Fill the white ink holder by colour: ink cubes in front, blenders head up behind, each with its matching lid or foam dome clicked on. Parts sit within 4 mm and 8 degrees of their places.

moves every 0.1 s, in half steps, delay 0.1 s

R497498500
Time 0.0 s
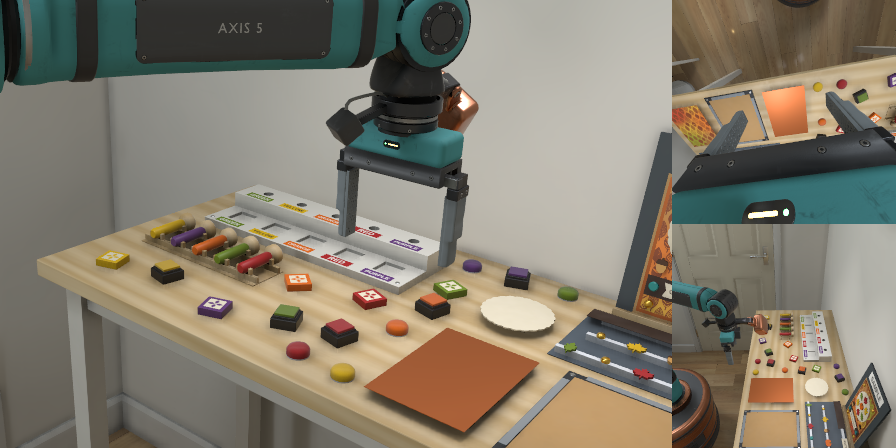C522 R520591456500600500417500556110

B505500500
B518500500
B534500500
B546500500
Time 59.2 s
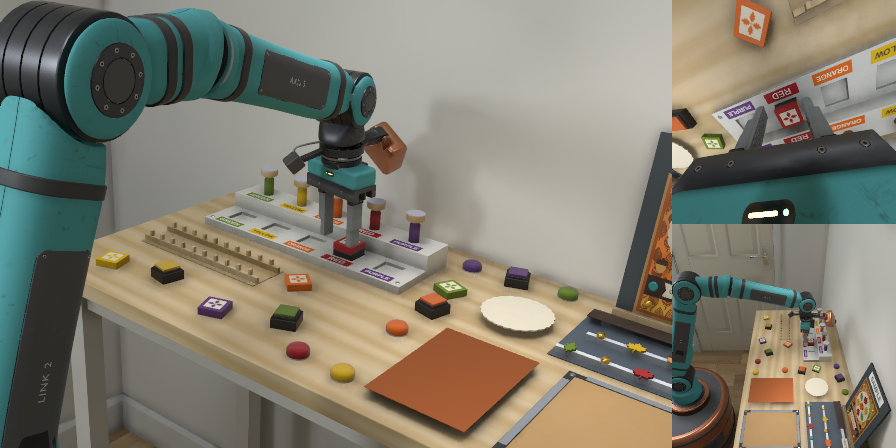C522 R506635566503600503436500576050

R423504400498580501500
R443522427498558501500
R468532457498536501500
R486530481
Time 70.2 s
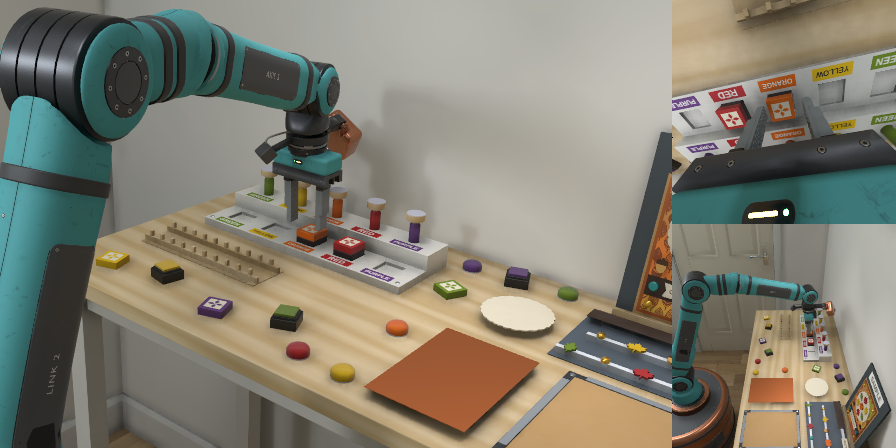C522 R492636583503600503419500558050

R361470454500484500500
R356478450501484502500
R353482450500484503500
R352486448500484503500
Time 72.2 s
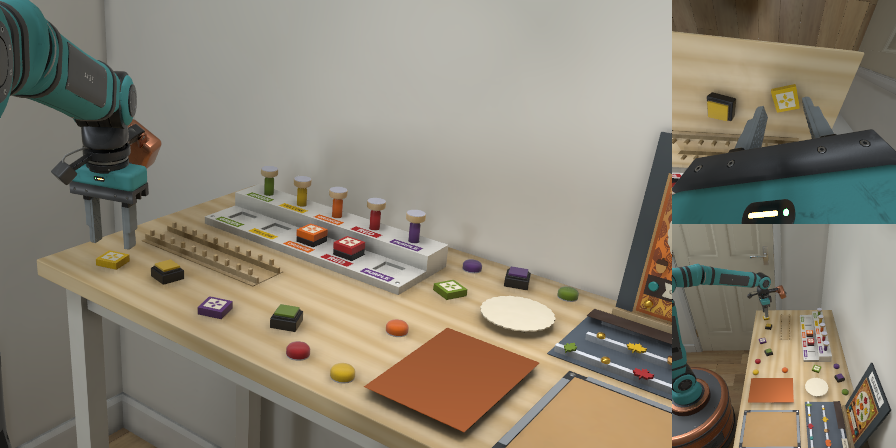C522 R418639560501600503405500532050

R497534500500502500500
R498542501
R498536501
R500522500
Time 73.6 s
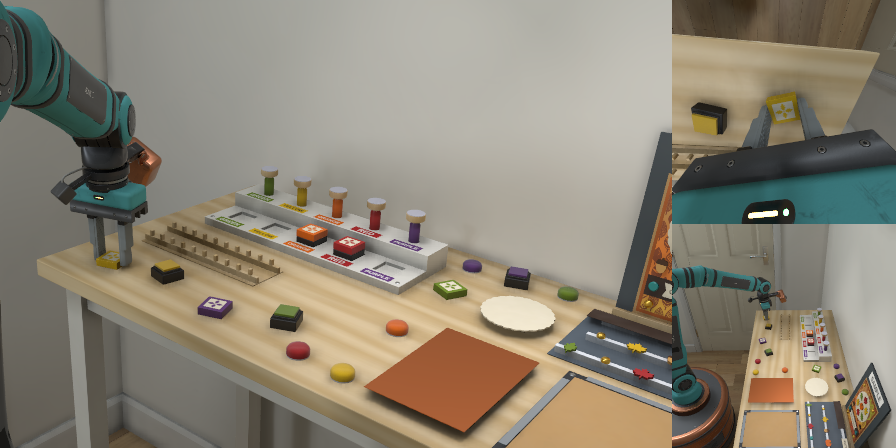C522 R418647560502600504406500534037

R505478496500504500500
R519462488500514500500
R540446480500530500500
R563434468500544500500
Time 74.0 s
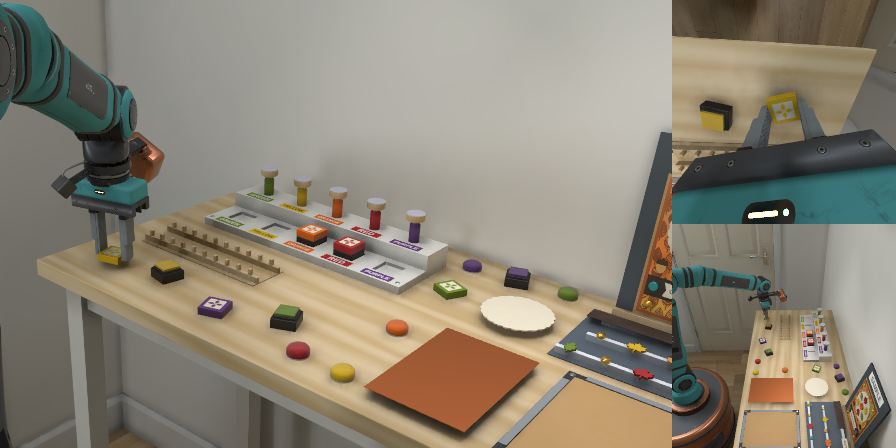C522 R420644559502600503407500537037

R585428459500556500500
R595430454500560500500
R601442452500560500500
R583466458500548500500
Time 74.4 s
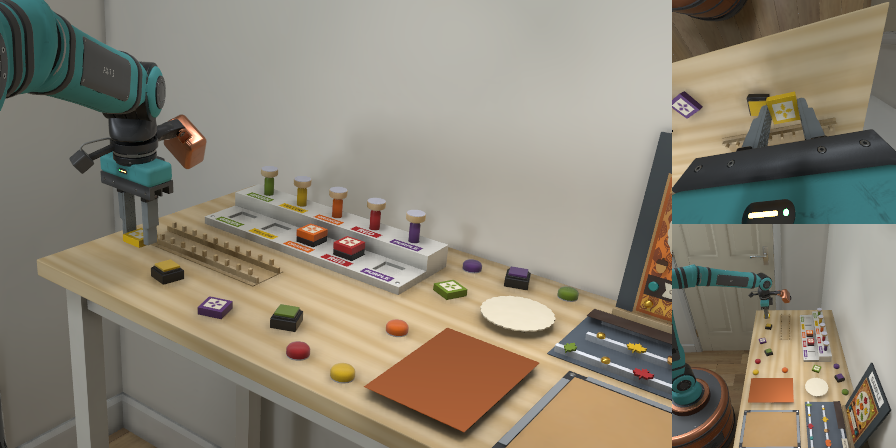C522 R433633553502600503423500563037

R556498471500532497500
R526518485
R510520493
R503512498500502500500
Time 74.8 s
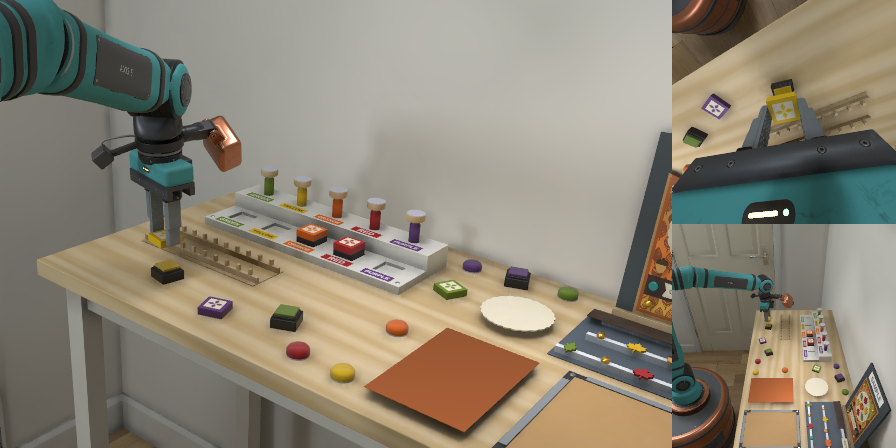C522 R441632549503600503435500576037

hold
hold
hold
hold
R500516500
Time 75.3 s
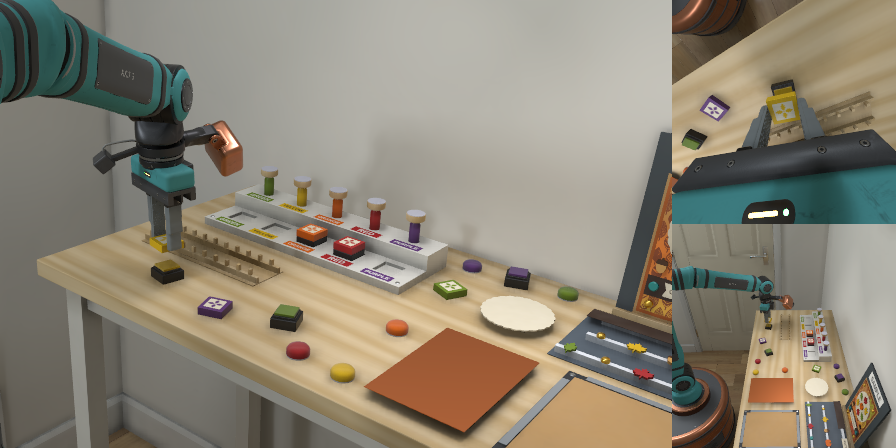C522 R442634549503600502436500576037

R500536500500498500500
R500546500
R502542499
R500532497
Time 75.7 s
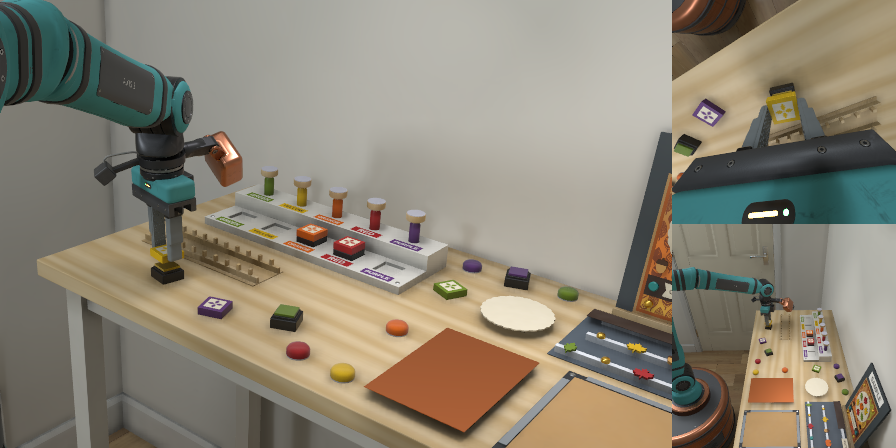C522 R442639549503600502435500576037

R500526497
R499524498
R499524498
R499524498
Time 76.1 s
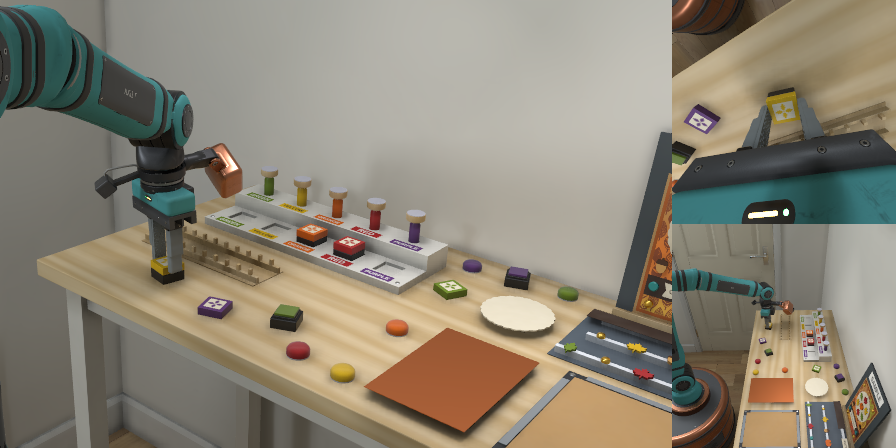C522 R442643549503600502435500576037

R499528498
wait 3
R500498497500500500500
R504468502
R522444523500496500500
R543426551500492500500
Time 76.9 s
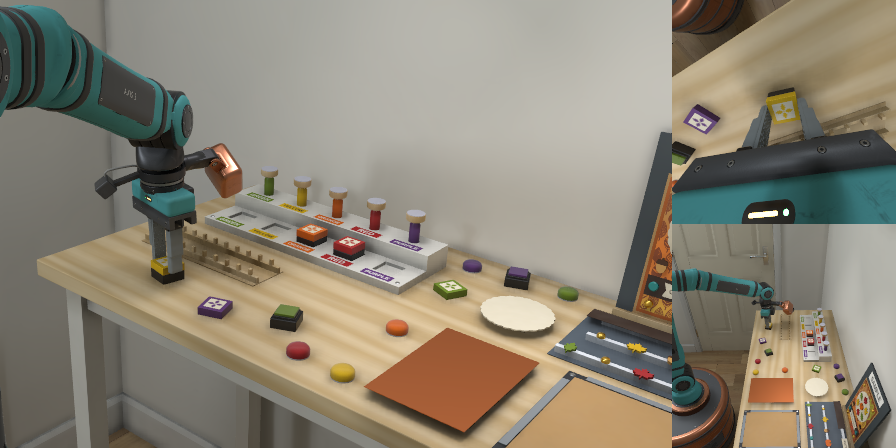C522 R442643549503600503435500576037

R569434583500488500500
R589448606500486500500
R600462620502484499500
R605470624502484499500
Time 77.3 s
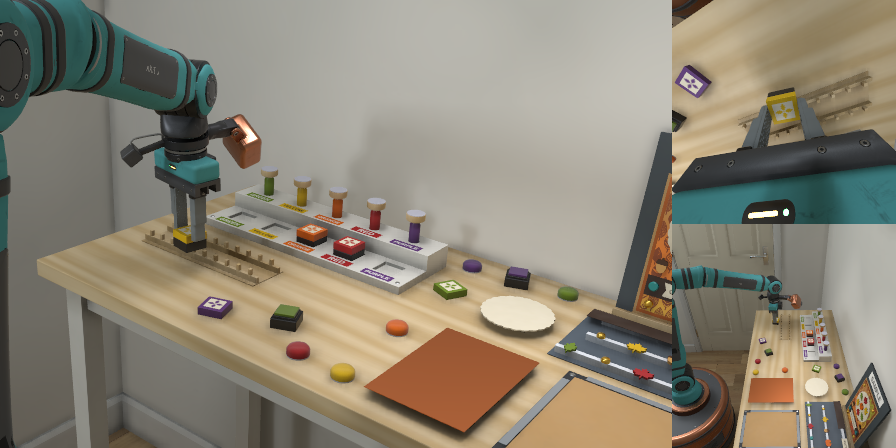C522 R451632561503600503431500572037

R604478627502484499500
R604486627502484499500
R600500620502486499500
R591514609502486499500
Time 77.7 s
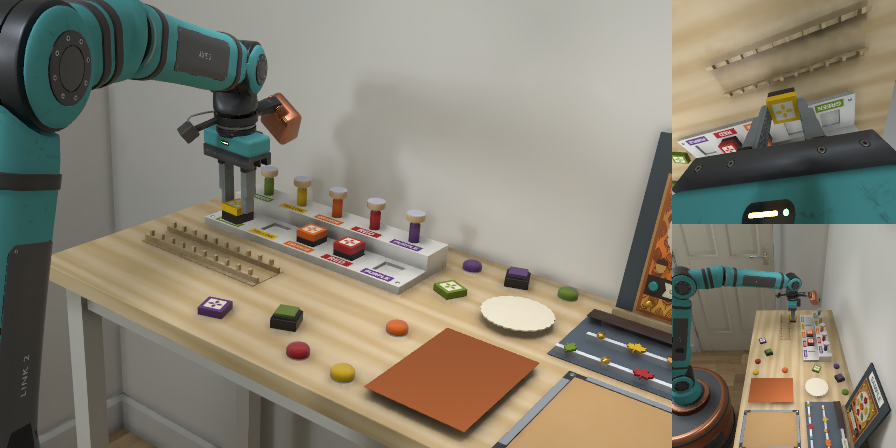C522 R468629581502600503424500566037

R566528575
R539538543502494499500
R515532516
R505520504
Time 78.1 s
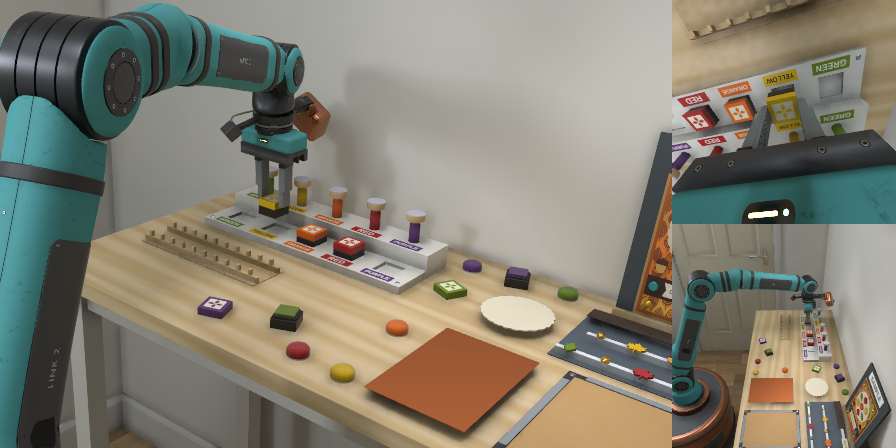C522 R480633596503600503421500561037

R503510500
R502504499
hold
hold
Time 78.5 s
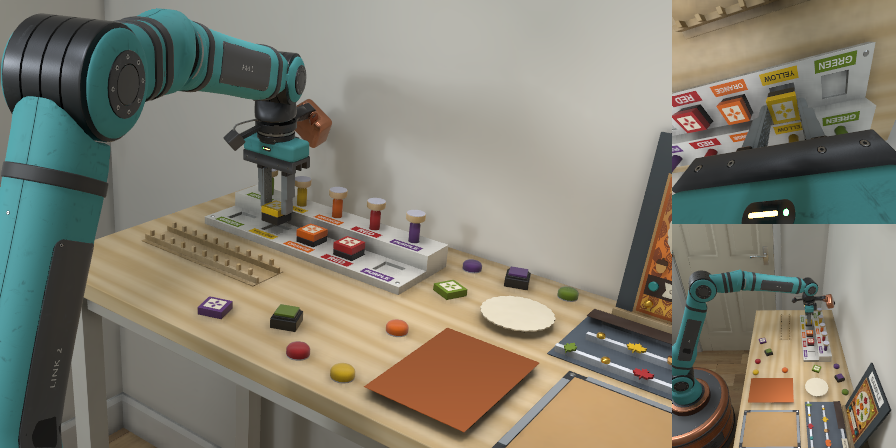C522 R480636597503600504420500560037

hold
R500508497
R500518497
R500524497
R500522497
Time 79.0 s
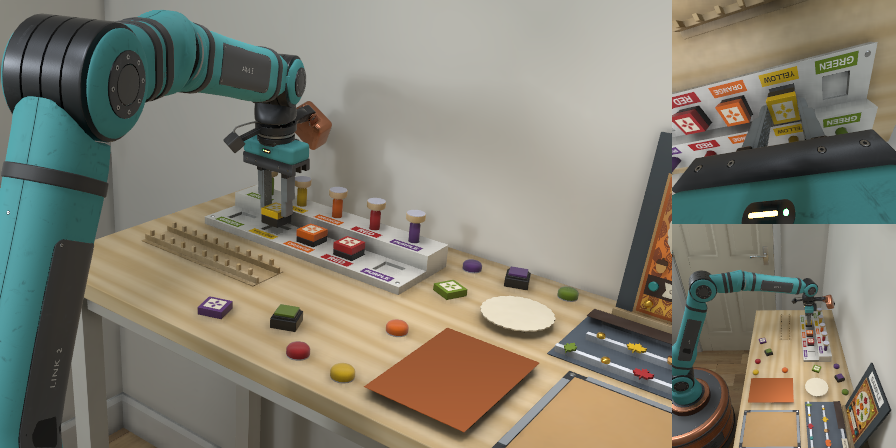C522 R480637597503600504420500560037

R499516498
R499510498
hold
R500500497
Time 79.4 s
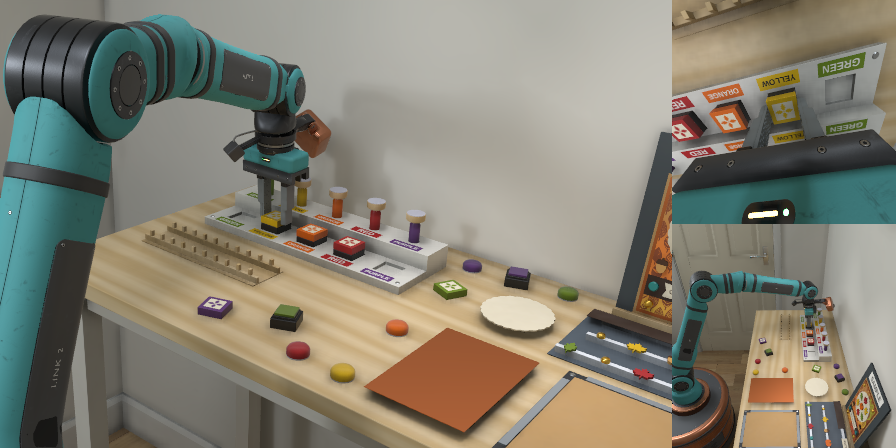C522 R480641597503600504420500560037

hold
hold
R500498497500500500513
hold
hold
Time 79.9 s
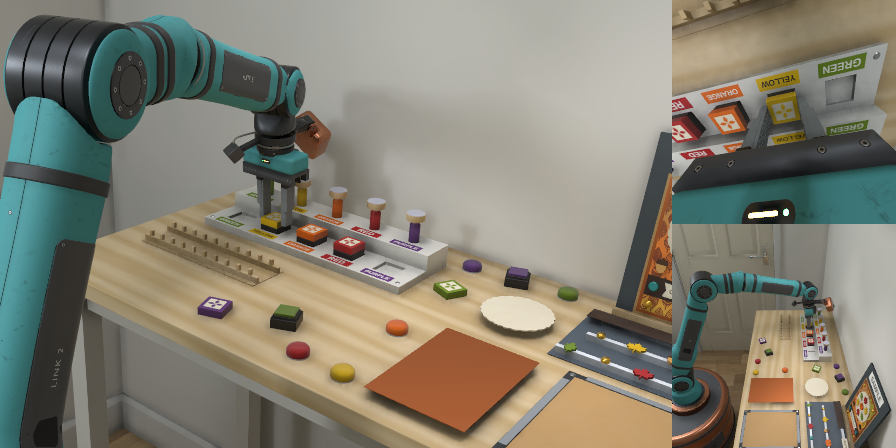C522 R480641597503600504420500560049

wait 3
R501480494500504500500
R504464489500510500500
R524450465500532500500
R549446436501556502500
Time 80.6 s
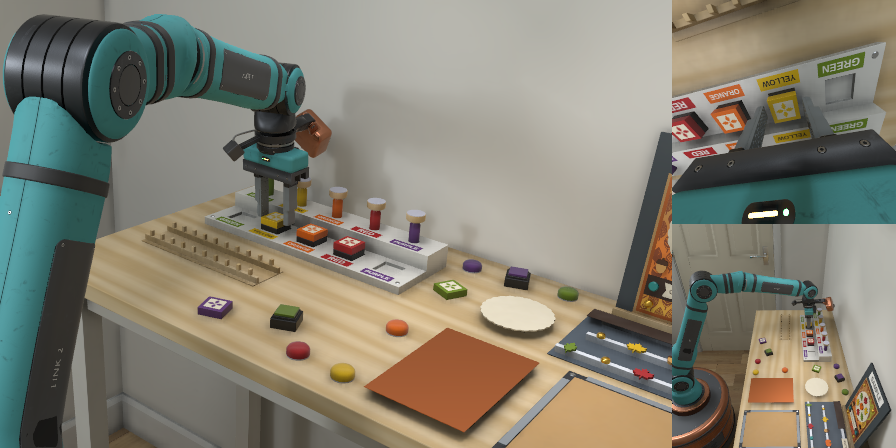C522 R480639596503600504422500562050

R580452410501580502500
R602458396501594502500
R616470394500600500500
R626478394498602501500
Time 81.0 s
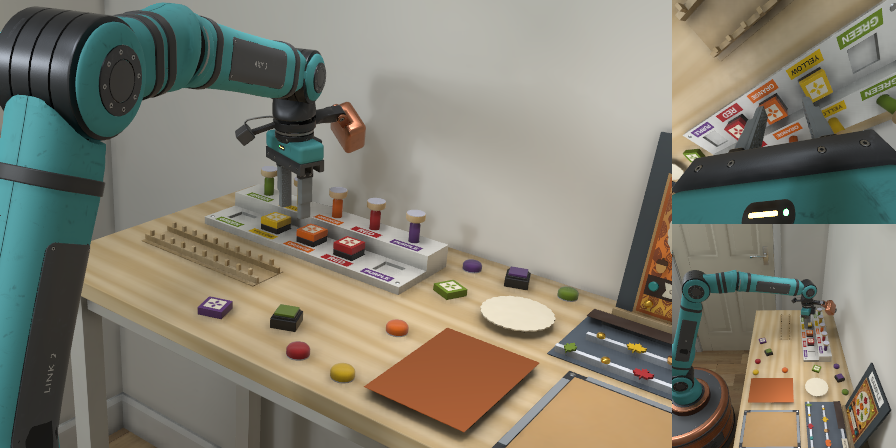C522 R491632585503600503450499587050

R631484398498604501500
R636488401497604500500
R638494404499604498500
R642500409499604498500
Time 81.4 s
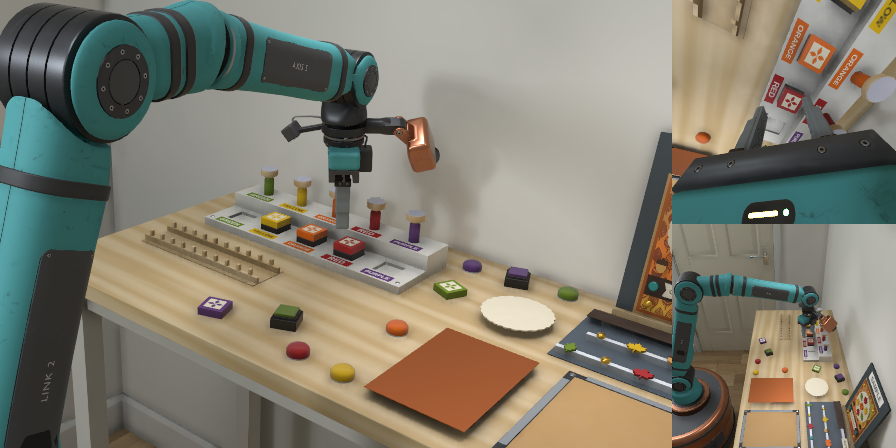C522 R511629568503600501505499600050

R644506415500604500500
R644512422498604501500
R641524435498598501500
R628534447497590500500
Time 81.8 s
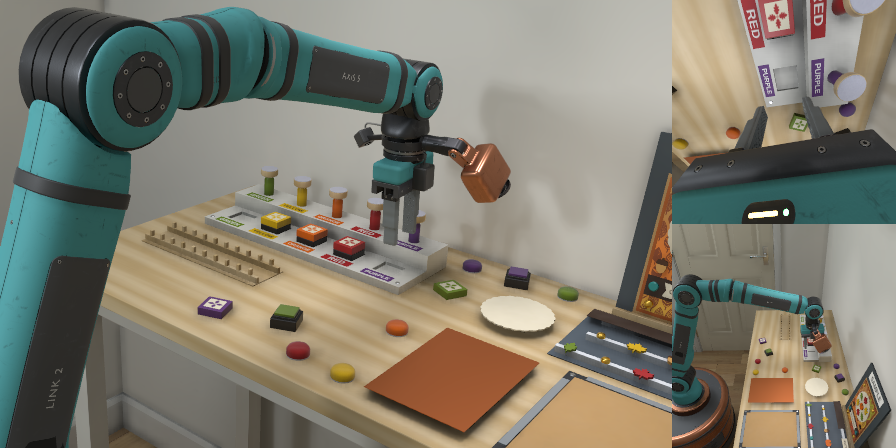C522 R534629555503600499560499580050

R592546466497566500500
R554548482499542498500
R522538493
R506524498
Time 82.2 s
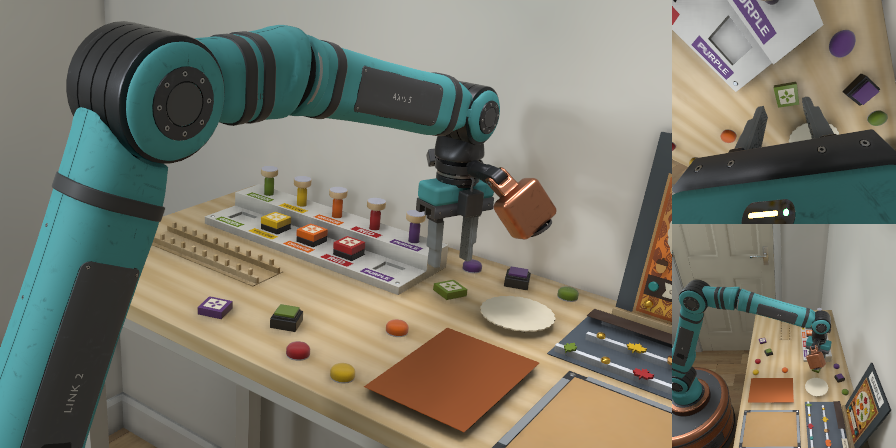C522 R551636548501600497587500549050

hold
hold
R497500500500500500500
R497498500
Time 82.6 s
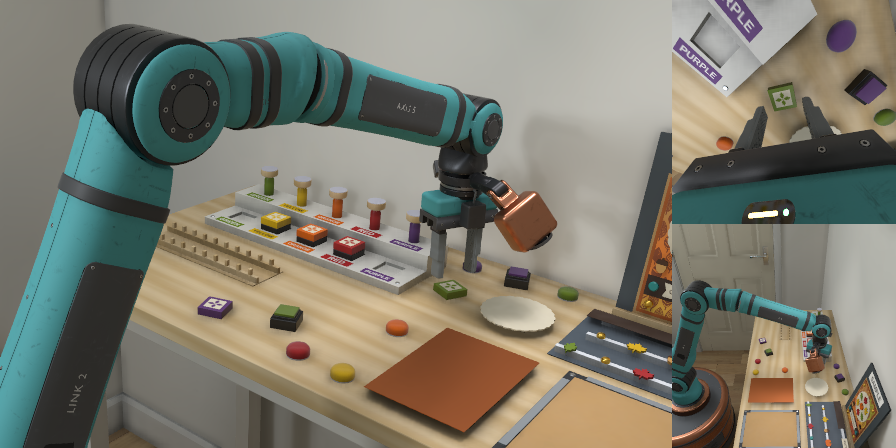C522 R552639548502600497589500546050

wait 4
R496496501
hold
hold
hold
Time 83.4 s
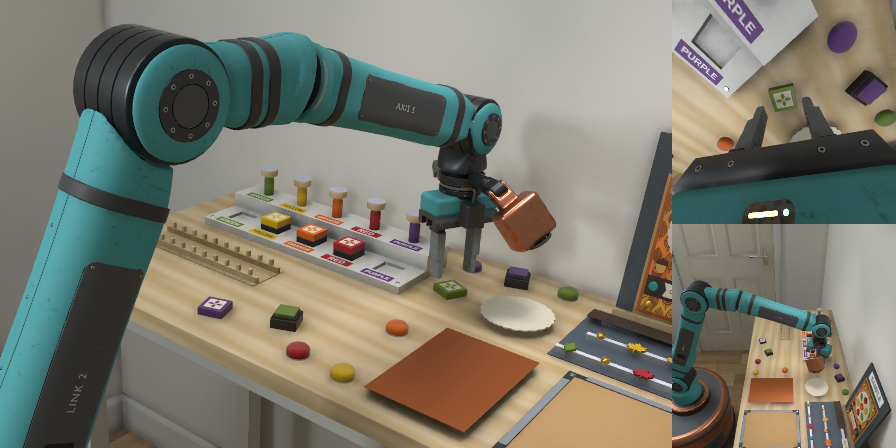C522 R552639548502600497589500546050

hold
R497518500
R496534501
R496542501
R496536501
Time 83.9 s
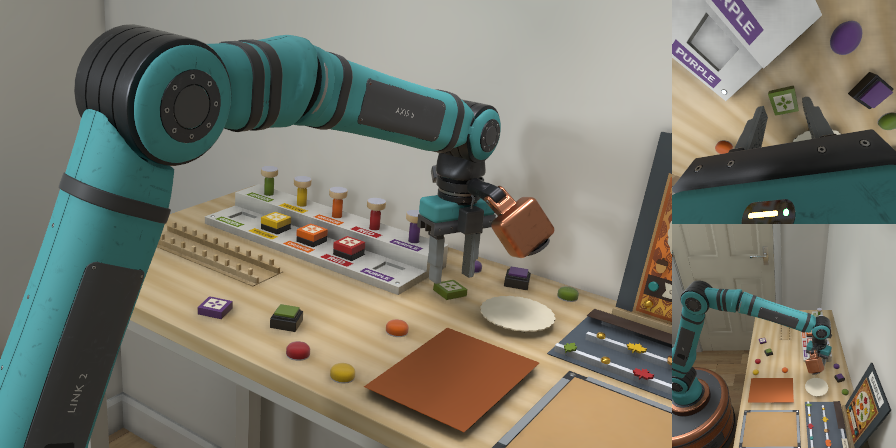C522 R552643548501600497589500546050

R497522500
R497512500
hold
hold
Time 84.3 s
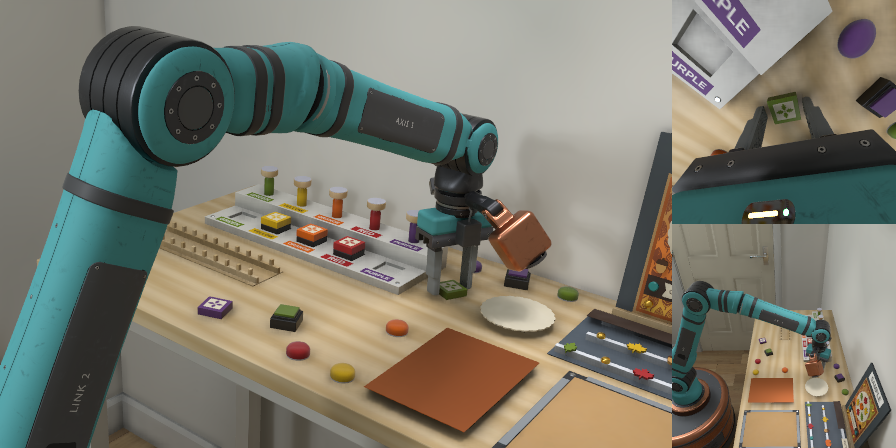C522 R551647548501600497589500546050

hold
hold
R499498498500500500477
hold
hold
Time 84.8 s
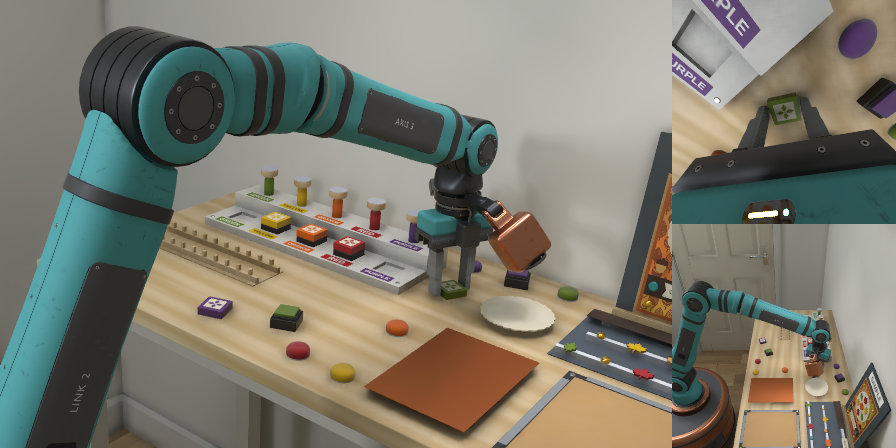C522 R551647548501600497589500546038

hold
R496490498
R493478498500496500500
R474460489500488500500
R448448474500476500500
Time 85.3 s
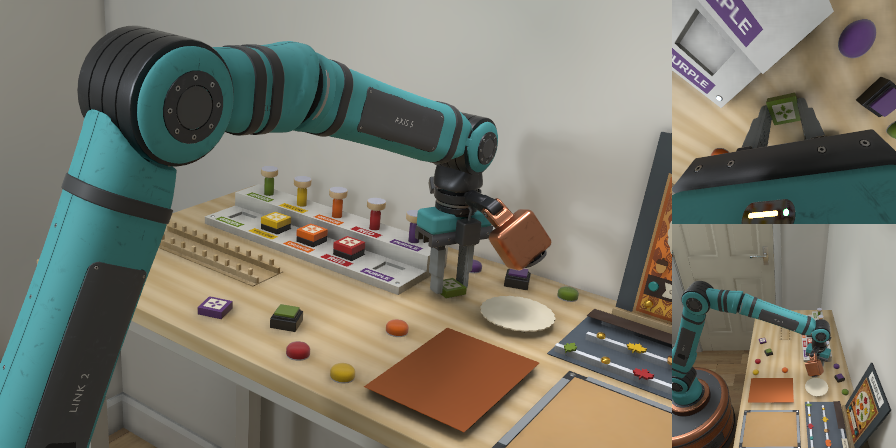C522 R551646548501600497588500547037

R416442458500464500500
R392440446500456500500
R378444436500452500500
R370450432500450500500
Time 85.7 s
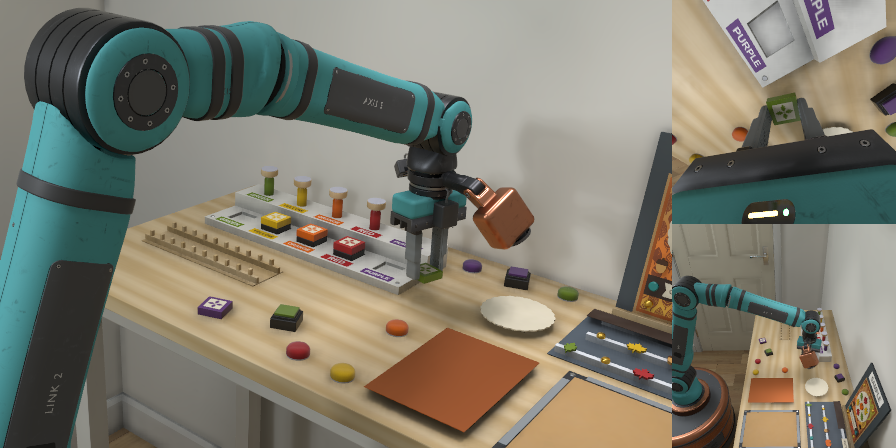C522 R538637542502600497577500564037

R366456430500450500500
R366462430500448500500
R363468430500448500500
R363472430498448501500
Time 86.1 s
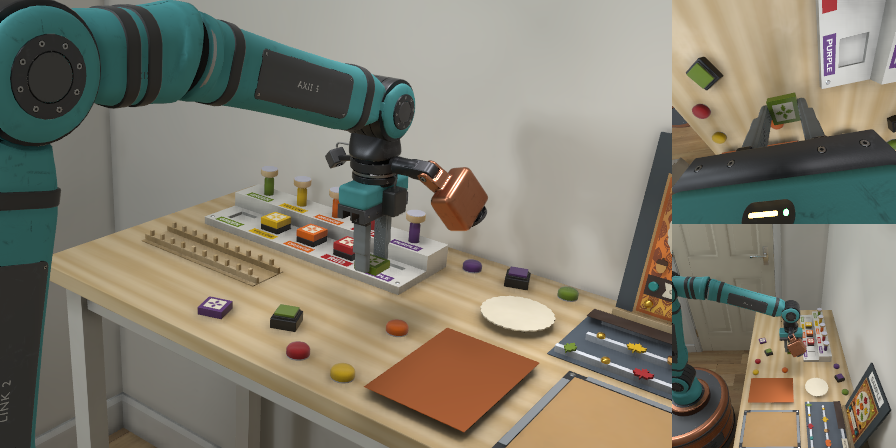C522 R517630531503600498556500583037

R366482430498450501500
R373496433498454501500
R398514446501462502500
R434530465501474502500
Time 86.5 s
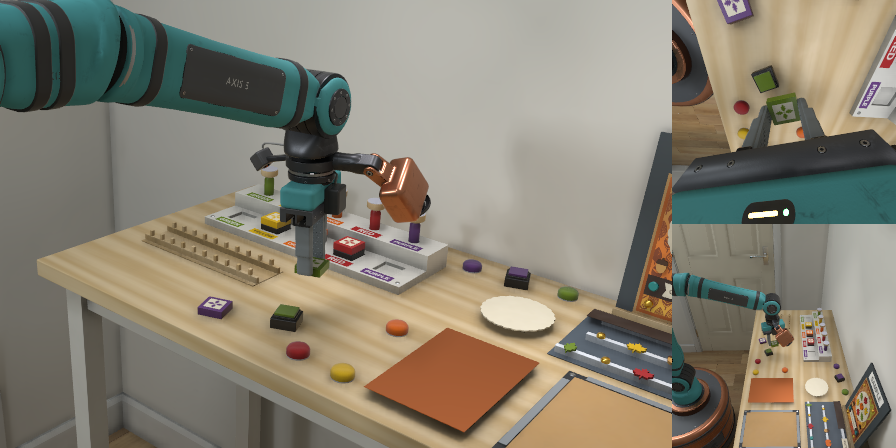C522 R495628520504600498531500595037

R467534482
R488528494
R496516498500498500500
hold
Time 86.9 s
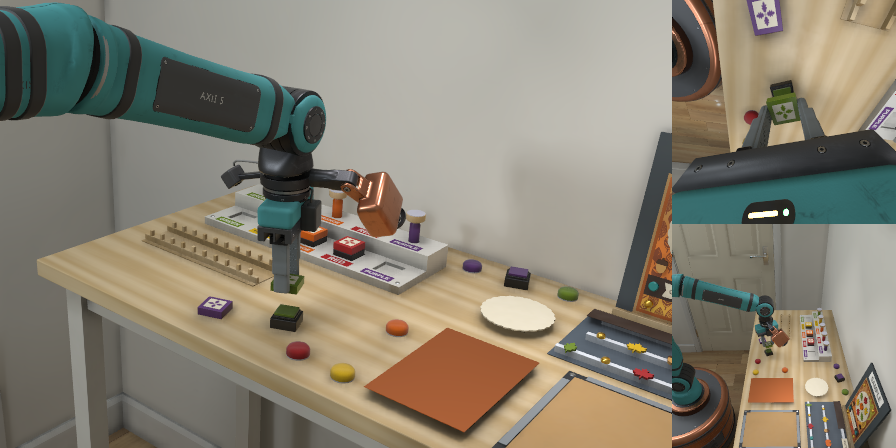C522 R489633517503600499523500597037

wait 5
R500498497
hold
hold
hold
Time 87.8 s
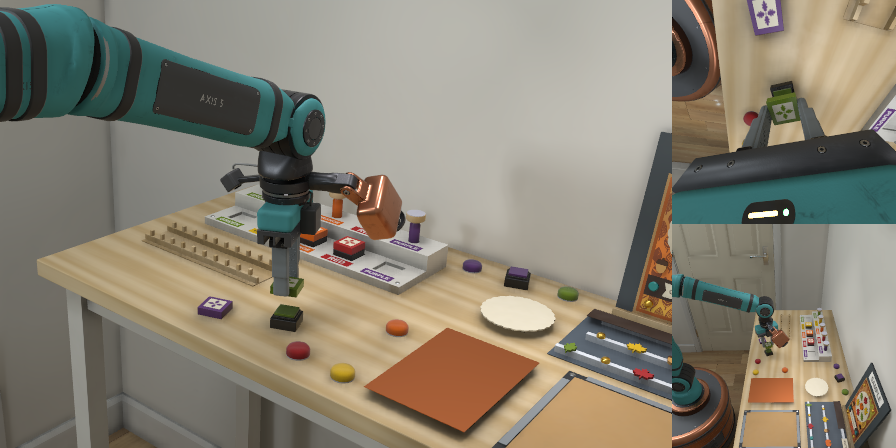C522 R489634517503600499523500597037

R500516497
R502534496500502500500
R502544496
R502540499
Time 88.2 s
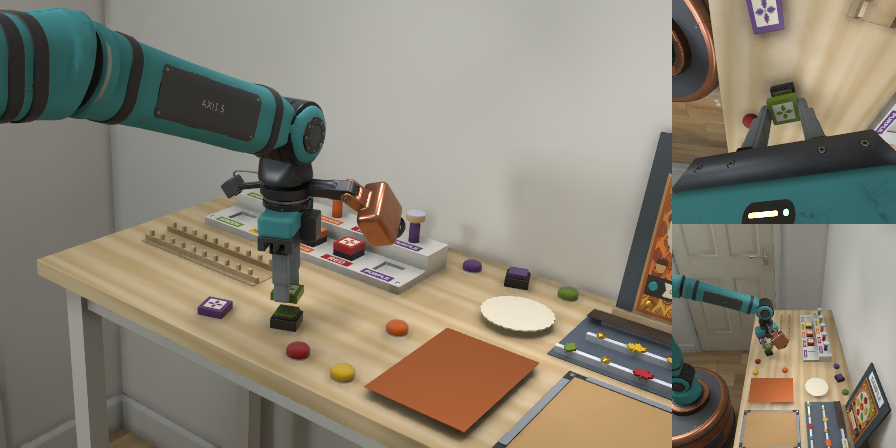C522 R490637517503600499523500597037

R499532498
R499528498
R499524498
R499524498
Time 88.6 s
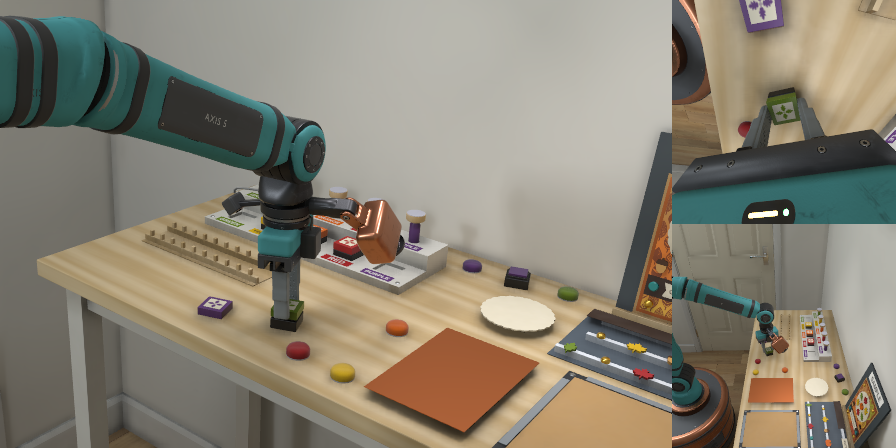C522 R490643517503600499523500597037

R499524498
R500528500
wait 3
R499498498
R498470504500498500500
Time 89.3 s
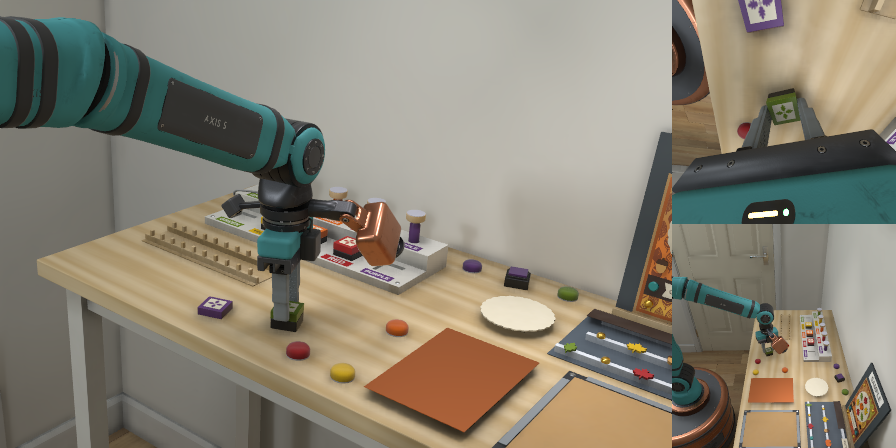C522 R490643517503600499524500597037

R490444527500488500500
R483424558500474500500
R470428594500460500500
R465444623500452500500
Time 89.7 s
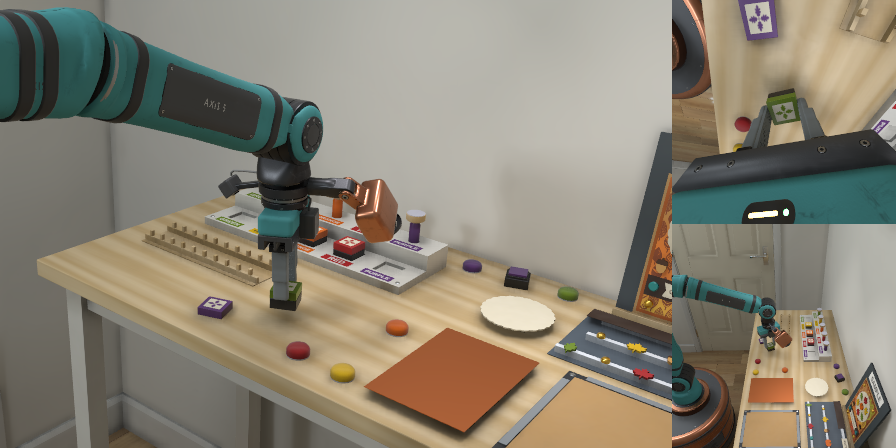C522 R488635522504600499515500599037

R458458641502450499500
R457466647503448500500
R455472651503448500500
R456478652501446502500
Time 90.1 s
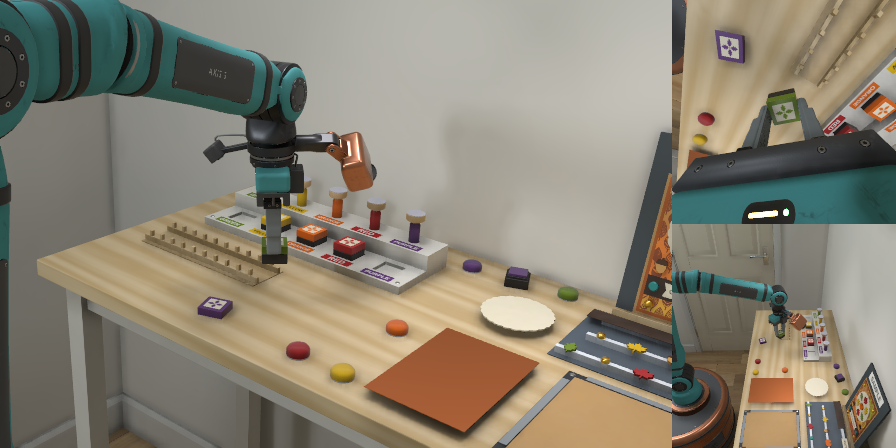C522 R482629544504600500487501599037

R455482653501446502500
R455486653501446502500
R455490653503448500500
R456496652503448500500
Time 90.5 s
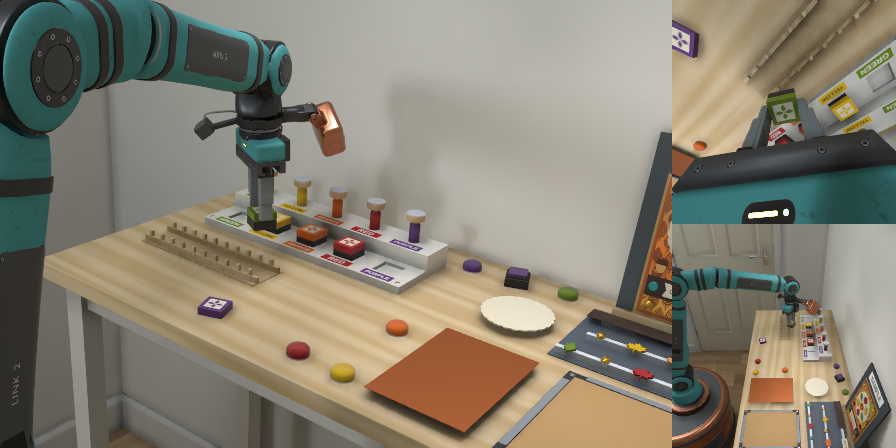C522 R475626569504600501458501591037

R456502652503448500500
R456508652503448500500
R459520643500450500500
R464532626500454500500
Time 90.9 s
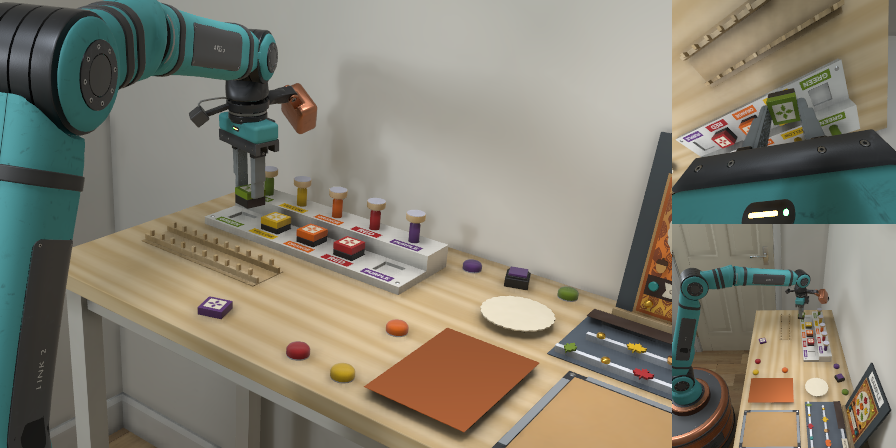C522 R468627594503600502434500575037

R476542588501466502500
R486546548503478500500
R495536516
R500522503
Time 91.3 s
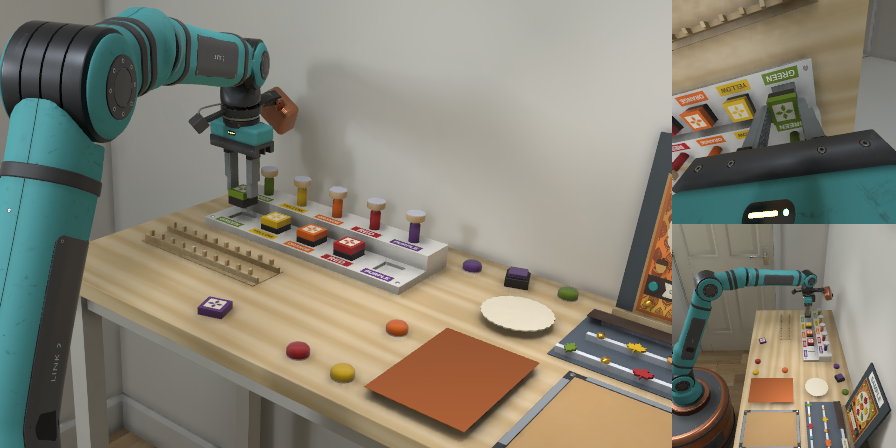C522 R464634608503600503421500561037

hold
hold
hold
hold
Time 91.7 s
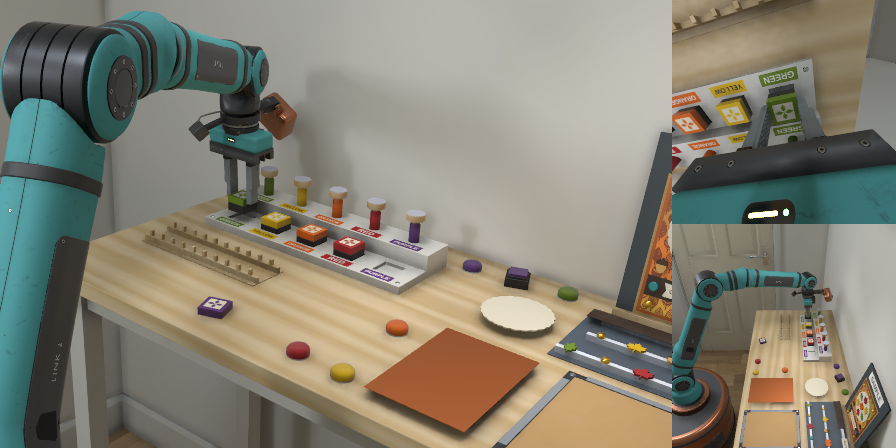C522 R464636609503600503420500560037

hold
hold
R500496497
R502496496
hold
hold
R500496497
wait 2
R500506497498500501500
R500516497
